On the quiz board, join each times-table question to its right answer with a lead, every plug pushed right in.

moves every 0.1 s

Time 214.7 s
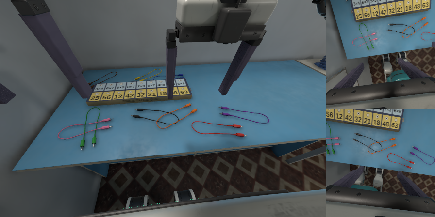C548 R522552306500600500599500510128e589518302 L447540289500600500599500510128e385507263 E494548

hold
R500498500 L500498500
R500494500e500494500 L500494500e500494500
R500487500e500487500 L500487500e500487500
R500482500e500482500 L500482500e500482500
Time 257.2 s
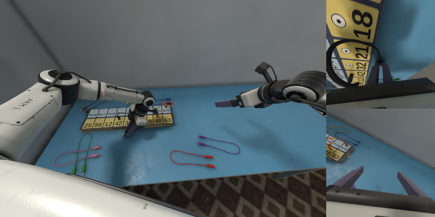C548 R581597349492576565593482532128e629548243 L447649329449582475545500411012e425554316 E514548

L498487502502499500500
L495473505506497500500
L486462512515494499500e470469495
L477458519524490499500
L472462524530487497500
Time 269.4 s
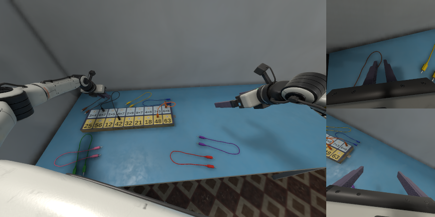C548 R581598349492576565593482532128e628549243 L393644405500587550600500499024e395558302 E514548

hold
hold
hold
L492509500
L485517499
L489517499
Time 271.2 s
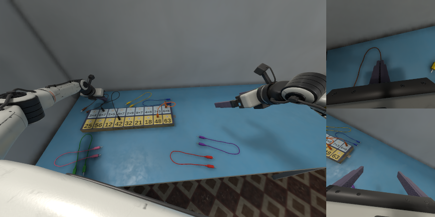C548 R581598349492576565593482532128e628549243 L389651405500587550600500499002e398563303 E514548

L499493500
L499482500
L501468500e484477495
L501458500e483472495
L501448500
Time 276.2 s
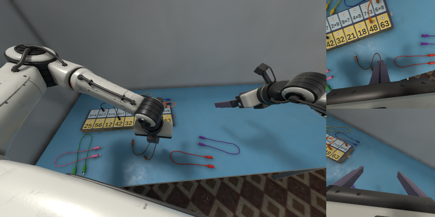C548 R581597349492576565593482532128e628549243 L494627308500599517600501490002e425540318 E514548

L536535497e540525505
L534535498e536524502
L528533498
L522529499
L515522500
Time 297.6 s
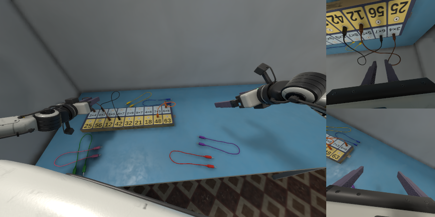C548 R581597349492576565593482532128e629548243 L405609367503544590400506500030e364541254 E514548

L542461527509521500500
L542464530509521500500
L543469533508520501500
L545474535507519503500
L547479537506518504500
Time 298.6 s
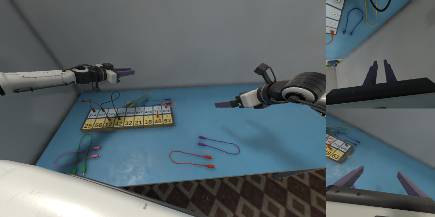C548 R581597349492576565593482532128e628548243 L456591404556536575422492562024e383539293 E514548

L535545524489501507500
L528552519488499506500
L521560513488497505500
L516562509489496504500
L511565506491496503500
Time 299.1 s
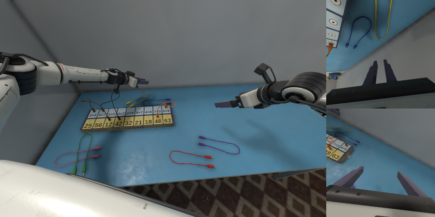C548 R581597349492576565593482532128e628548243 L471619414551556565422498563024e409542312 E514548

L508563504494497502500
L503553501496497501500
L500539499
L498522499
L498509500
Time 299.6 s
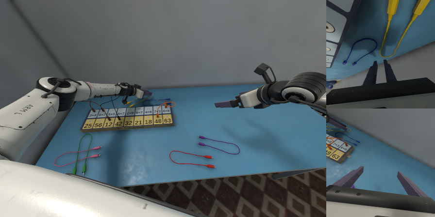C548 R581597349492576565593482532128e629548243 L474643415548561562421501561024e420560314 E514548

L499502500
hold
hold
hold
hold
L499510500500500501500
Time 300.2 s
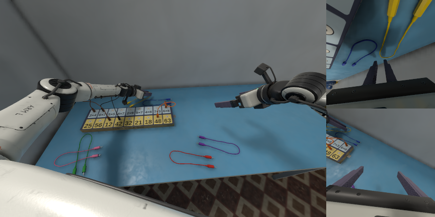C548 R581597349492576565593482532128e629548243 L474643415548561563420501560024e420560314 E514548

L498518500
L499517500
L500511500
L500506500
hold
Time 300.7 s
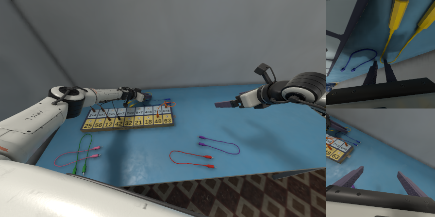C548 R581597349492576565593482532128e629548243 L473650415548562563420500561024e423566313 E514548

hold
L500502500500500500476
hold
hold
hold
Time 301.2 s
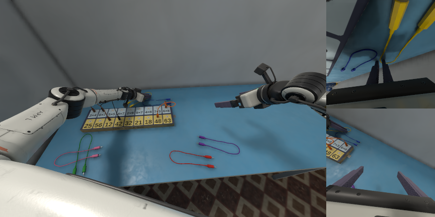C548 R581597349492576565593482532128e629548243 L473650415548561563420500561003e423567313 E514548

hold
hold
hold
hold
L502493499
L502482499
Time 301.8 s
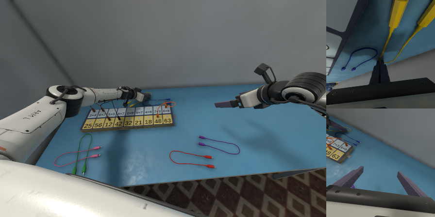C548 R581597349492576565593482532128e629548243 L473647415548562563420500560002e422565313 E514548

L500466501500501501500
L500453500
L500441500499502500500
L499434499499502500500
L499430499499503500500
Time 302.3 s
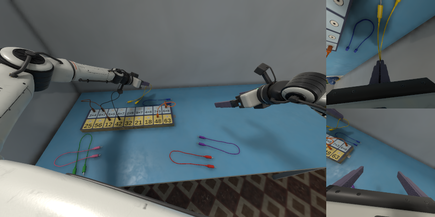C548 R581597349492576565593482532128e629548243 L473618415549562562422499563002e415540315 E514548

L500429499499505500500
L501430498499506501500e492459490
L502430498499507501500e489471489
L501429497499509500500e487482489
L502429495499510500500e488492492
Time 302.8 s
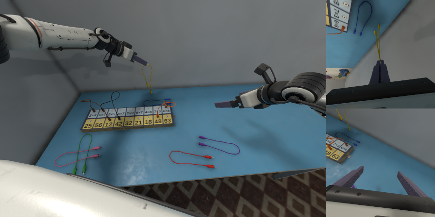C548 R581597349492576565593482532128e629548243 L474579413556563553431500573002e410520310 E514548

L502430492500512500500e493495495
L502431489500513500500e502491498
L504433483500516500500e509487499
L507436475500518499500e512484500
L511445463500518498500
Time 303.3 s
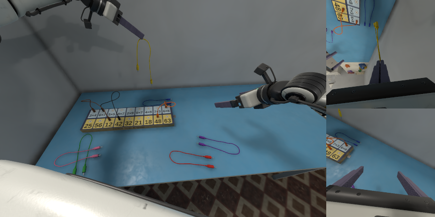C548 R581598349492576565593482532128e628548243 L476542404569563536454500589002e411514308 E514548

L513456452500517499500
L514471444500512499500
L515485441500508499500
L515495439500506500500
L516501438500506502500e472495474
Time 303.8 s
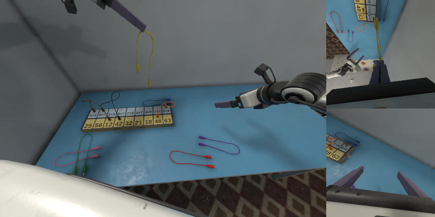C548 R581598349492576565593482532128e629548243 L484531372574563524471498596002e397507296 E514548

L517505437500510504500e481494479
L517507436500515506500e490494486
L516510437500521509500
L515513439500526510500
L515515442499531510500
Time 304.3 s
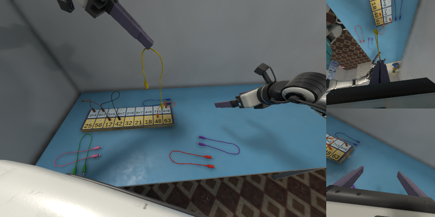C548 R581597349492576565593482532128e629548243 L492535339568573499507494600002e391504290 E514548

L514517445499534509500
L513519450498537507500e525497519
L512521455497538505500e530499523
L511523459495538502500e533505526
L509525462494538500500e535510527
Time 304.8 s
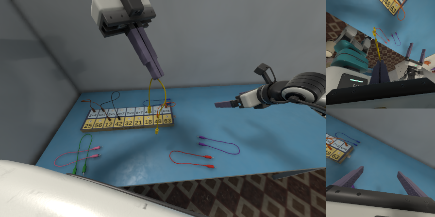C548 R581597349492576565593482532128e628548243 L498547313544578455570502571001e405504300 E514548

L508529466493538498500e537516527
L507533469491537496500e540522527
L506541472489534495500e539528525
L505548476489531494500
L498553484492522495500
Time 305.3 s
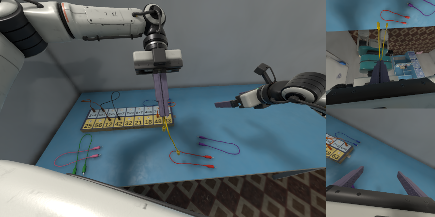C548 R581597349492576565593482532128e628548243 L501569298510564424599501514001e426518314 E514548

L489554491495511497500
L476547495498504498500e485522502
L465540497e471514496
L459536497e466513493
L457535497e466513491
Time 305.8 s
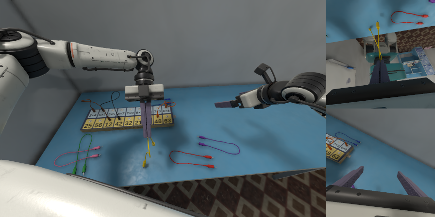C548 R581597349492576565593482532128e629548243 L485593295507561421600499508001e418531315 E514548

L457534497
L458535496
L458535497
L457535497
L458536497e479512488
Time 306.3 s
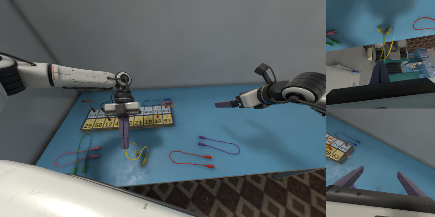C548 R581597349492576565593482532128e629548243 L461612293507561421600499508001e401539308 E514548

L459536497e483509489
L459536497
L459537497
L461539497
L463540497
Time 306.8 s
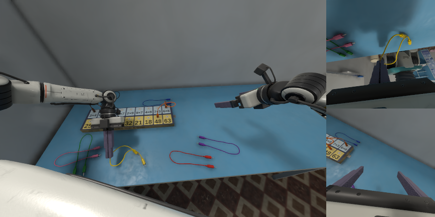C548 R581598349492576565593482532128e629549243 L439633291507561421600499508001e392546302 E514548

L467537498e493518492
L473533498e496517494
L482526498
L489519499
L494512500
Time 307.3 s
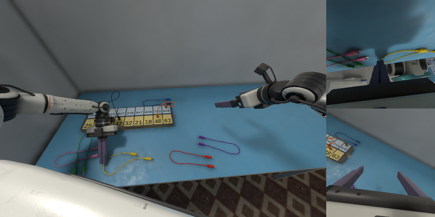C548 R581597349492576565593482532128e629548243 L427648290507561421600499508001e391554300 E514548

L497506501501500501523
hold
hold
hold
hold
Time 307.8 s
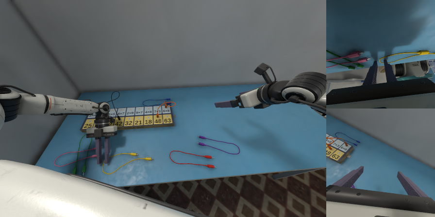C548 R581597349492576565593482532128e629548243 L427649291506562422600500508024e391555300 E514548

hold
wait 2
L502487504501500500500
L504473512503500500500
L509464526508500500500
L513460539512500501500
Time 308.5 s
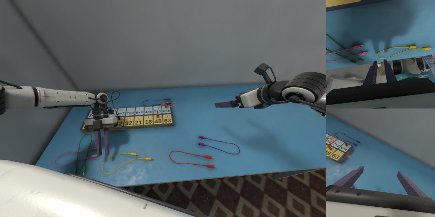C548 R581597349492576565593482532128e629548243 L430636299506569428600499508024e388549299 E514548

L516461548515500501500
L517465552516501502500e508478509
L518470555516500502500e513478511
L518474557517500501500
L519478558518500501500
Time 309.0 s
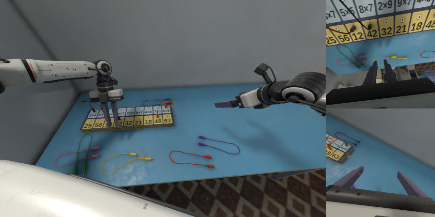C548 R581597349492576565593482532128e629548243 L440619329504588453600500508024e393538303 E514548

L519480558518500501500
L520484560519500502500
L520488561519500502500e524487513
L520492561520500501500
L520498562520500501500
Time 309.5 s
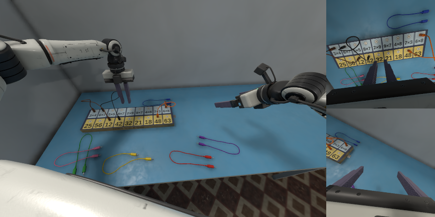C548 R581598349492576565593482532128e628548243 L450612362501599487600500508024e405532310 E514548

L519506562520500502500
L519514561520500502500
L518526556518500501500
L516538550516500501500
L512550539514500501500
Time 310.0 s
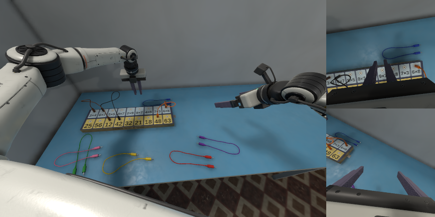C548 R581598349492576565593482532128e628548243 L460625392498598518600500508024e422539317 E514548

L508556527510501501500
L504550515506501500500
L501538506
L500523502502500500500
L500510500
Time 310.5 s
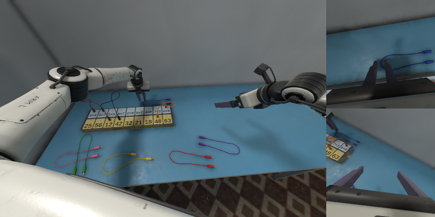C548 R581598349492576565593482532128e629548243 L462644398498597525600500507024e432553318 E514548

hold
hold
L499501500
hold
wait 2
L500509499
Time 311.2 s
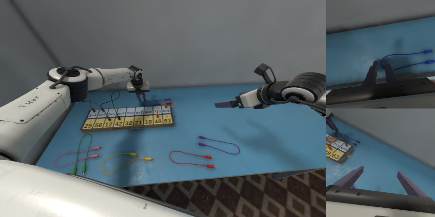C548 R581598349492576565593482532128e629548243 L462645398498597526600500507024e432553318 E514548

L500518499500499500500
L500517499
L500510500
L500505500
hold
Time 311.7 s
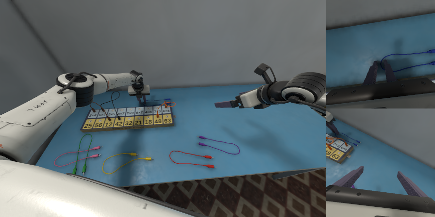C548 R581597349492576565593482532128e629548243 L462651398498597526600500508024e434558317 E514548

hold
L500501500500500500476
hold
hold
hold
hold
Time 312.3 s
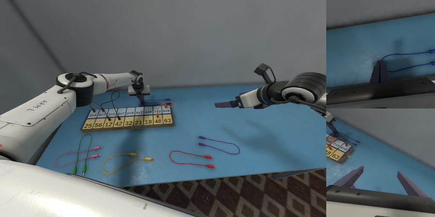C548 R581598349492576565593482532128e629548243 L462651398498597526600500508002e434557317 E514548

hold
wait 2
L500494500
L500485500
L500472500
L500462500e488471502
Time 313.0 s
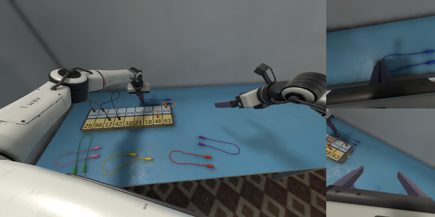C548 R581598349492576565593482532128e629548243 L462645398498597526600500508002e431553318 E514548

L500452500e488467502
L500445499
L500442499
L500442499
L501443499
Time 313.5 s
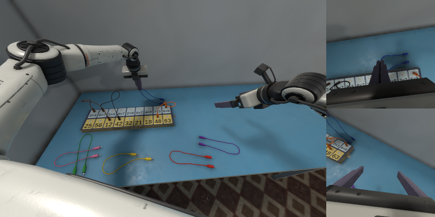C548 R581598349492576565593482532128e629548243 L462615397498596526600500508002e424535317 E514548

L501443499
L501442497
L502442497
L503443496
L504443494
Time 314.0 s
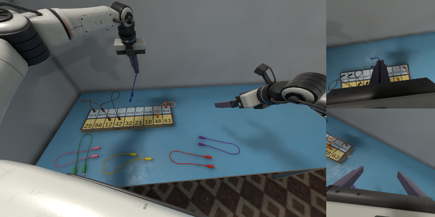C548 R581598349492576565593482532128e629548243 L463583396498597526600500508002e424521315 E514548

L505444492
L508445489
L512447484
L516452478e509473490
L523462470
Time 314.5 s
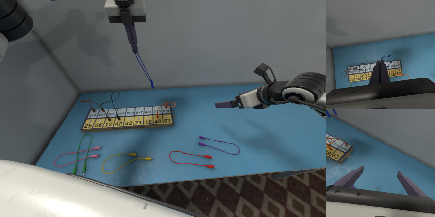C548 R581598349492576565593482532128e629548243 L468554388498597526600500508002e428508311 E514548

L529474462
L532487458
L533496458
L533503458
L533506459498500500500
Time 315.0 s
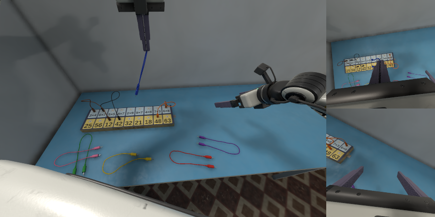C548 R581597349492576565593482532128e629548243 L486547366498596527600500508002e427500306 E514548

L533510460
L533513460498500499500
L532518462497501499500e512496499
L530522464497501499500
L528528466497500500500
